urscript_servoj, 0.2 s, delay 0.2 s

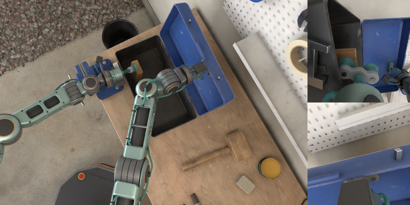R joints 90 -8 -11 13 51 -17 18, 857 -361 267, 64 -72 -26, -75 -66 0, 40. L joints 78 5 69 46 -15 -4 -13, 798 -72 138, 67 -73 -17, -12 -33 94, 0. Torso joints 754. Camera 519 -228 1124, 16 4 -99, 30 -95 2
servoj([1.5754, -0.1442, -0.1985, 0.2344, 0.8828, -0.2912, 0.3121]) # right
rq_move(0) # right
servoj([1.3533, 0.0903, 1.2109, 0.7973, -0.2577, -0.0762, -0.2267]) # left
rq_move(255) # left
set_torso([0.754])

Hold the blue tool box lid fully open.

servoj([1.5691, -0.1452, -0.2435, 0.2332, 0.8644, -0.3216, 0.3447]) # right
servoj([1.3898, 0.1217, 1.2159, 0.9490, -0.2614, 0.0255, -0.2413]) # left
set_torso([0.755])
